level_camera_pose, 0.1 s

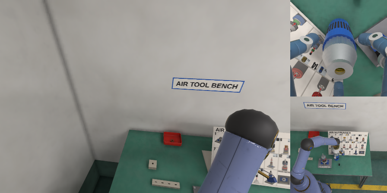R 461 680 353, 0 100 0, -98 0 -21, 71, tips 0 -43 146, 37 22 146, -38 22 146. Base. Camera 789, 0 50 86, 100 0 0
R615670338500600500402500479071t500500500i500500500m500500500 B500500500

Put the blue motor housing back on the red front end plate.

R615673338500600500402500479071i501500500
